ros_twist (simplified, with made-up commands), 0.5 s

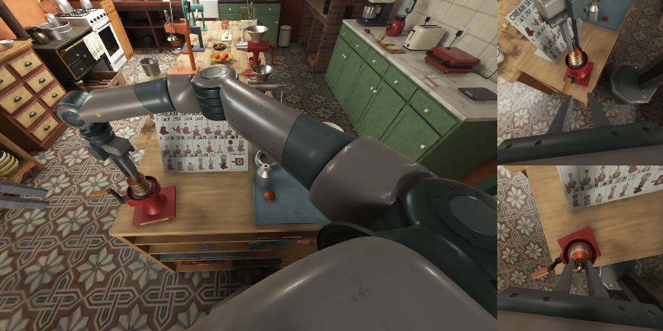R 667 101 1073, 0 0 -100, -77 -64 0, 28. L 649 316 1131, 4 -50 -86, -100 -8 0, 36. Base. Head -32 50. Camera 123 -37 1598, 54 -34 -77, -53 -85 0

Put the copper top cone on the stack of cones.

right_twist: {linear: {x: 0.001, y: -0.001, z: -0.001}, angular: {x: 0.00, y: 0.00, z: 0.00}}
right_gripper: {position: 0.042}
left_twist: {linear: {x: 0.000, y: 0.000, z: 0.000}, angular: {x: 0.00, y: 0.00, z: 0.00}}
left_gripper: {position: 0.036}
cmd_vel: {linear: {x: 0.000, y: 0.000}, angular: {z: 0.000}}
head: {pan: 0.00, tilt: 0.00}
